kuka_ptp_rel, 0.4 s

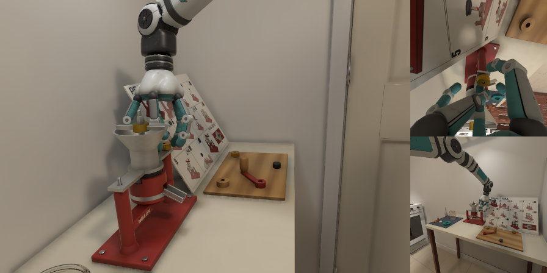R joints 34 69 49 16 68 -155, 675 -337 151, 7 25 -97, -42 89 20, 49, tips 0 26 130, 35 -12 147, 28 38 147, -12 22 155, -45 -14 147. Torso joints 791. Base. Camera 624 274 320, -7 -96 -27, -99 9 -6

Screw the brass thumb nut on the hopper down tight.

PTP_REL {A1 0.00, A2 -1.04, A3 0.67, A4 0.02, A5 0.29, A6 0.60}
GRIP(36.8)
SET_index({index_x -9.9, index_y 8.3, index_z 7.2})
SET_middle({middle_x -12.9, middle_y -16.7, middle_z 9.1})
SET_little({little_x 18.1, little_y 12.4, little_z 8.5})
SET_base({forward 0.2, left -0.3, turn_left -0.04})
